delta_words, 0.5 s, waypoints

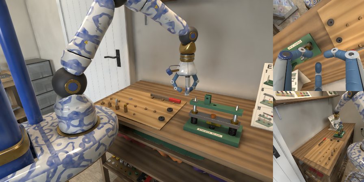R 208 302 693, 1 100 0, 12 0 99, 32, tips 0 -25 133, 21 12 132, -21 12 132. Base. Camera 464, -2 38 93, 100 6 0

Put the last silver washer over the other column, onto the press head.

R left 121 down 59 away 131 ccw 1 open 1t500500500i500500500m500500500
